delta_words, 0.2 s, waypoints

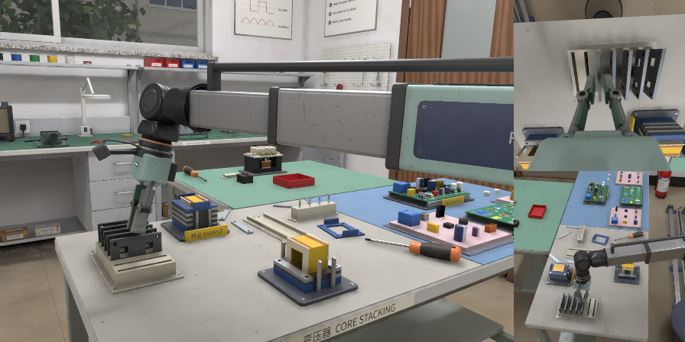R -221 250 757, -22 97 -14, -52 0 85, 14. Base. Camera 343, 0 19 98, 100 -2 0

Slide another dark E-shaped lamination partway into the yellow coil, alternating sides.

R left 1 down 19 near 1 B500500500
